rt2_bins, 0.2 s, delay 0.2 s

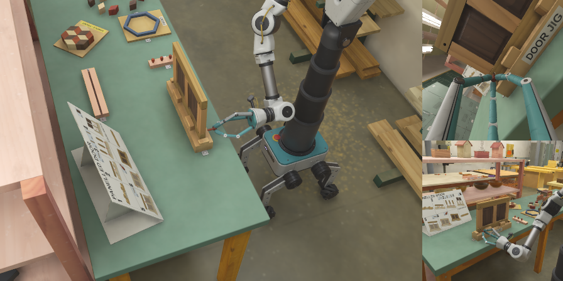R 533 117 75, 100 0 5, 5 0 -100, 8, tips 0 -8 201, 10 8 201, -9 7 201. Base. Camera 1004 1026 1374, -26 -53 -80, -93 37 6

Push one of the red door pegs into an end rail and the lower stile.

0 130 128 127 128 128 128 255 128 128 128 128 128 128 128 128 128 128 128 128
